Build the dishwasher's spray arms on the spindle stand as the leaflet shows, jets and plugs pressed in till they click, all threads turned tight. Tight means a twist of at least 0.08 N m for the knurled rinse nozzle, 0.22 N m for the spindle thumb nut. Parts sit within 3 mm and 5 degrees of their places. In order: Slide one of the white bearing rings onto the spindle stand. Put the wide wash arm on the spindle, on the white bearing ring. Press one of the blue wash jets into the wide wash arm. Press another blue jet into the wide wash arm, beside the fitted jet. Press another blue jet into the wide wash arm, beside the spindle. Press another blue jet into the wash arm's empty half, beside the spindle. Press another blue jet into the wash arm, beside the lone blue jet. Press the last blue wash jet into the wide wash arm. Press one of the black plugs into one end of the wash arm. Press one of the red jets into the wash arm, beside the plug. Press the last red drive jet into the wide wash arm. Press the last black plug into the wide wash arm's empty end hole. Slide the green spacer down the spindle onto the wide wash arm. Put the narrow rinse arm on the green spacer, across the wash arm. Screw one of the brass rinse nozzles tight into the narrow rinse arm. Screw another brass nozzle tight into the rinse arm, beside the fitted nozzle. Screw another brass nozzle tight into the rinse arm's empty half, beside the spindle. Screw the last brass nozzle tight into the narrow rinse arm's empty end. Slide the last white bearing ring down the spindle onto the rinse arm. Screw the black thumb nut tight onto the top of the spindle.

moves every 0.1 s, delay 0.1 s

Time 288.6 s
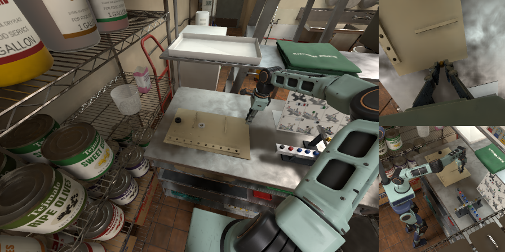C548 R588640391501600505523495597016e601546304

R549487490e512501484
R549487490e511502486
R549487490e510503488
R548488491e508505491
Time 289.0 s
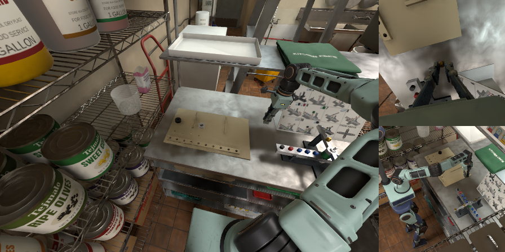C548 R610634387501600505524495597016e607547297

R549488490500500499500e507506493
R548488491e506507495
R545488491
R534491494
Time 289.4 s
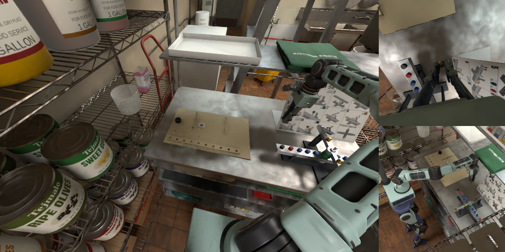C548 R631628382501600505523495597016e610550294

R521495496
R509497498
R502499500
hold
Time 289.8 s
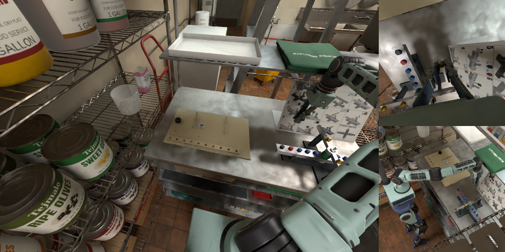C548 R642626380501600505523495597016e611552294

hold
B500499500
B500496500
B500490500
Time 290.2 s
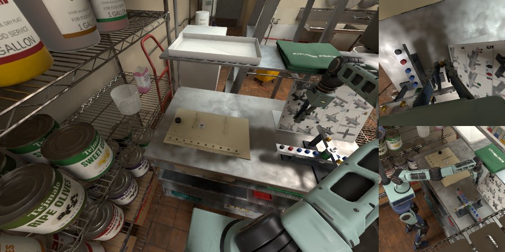C548 R642626380501600505523495597016e611551295

B500483500
B500476500
B500471500
B500469501
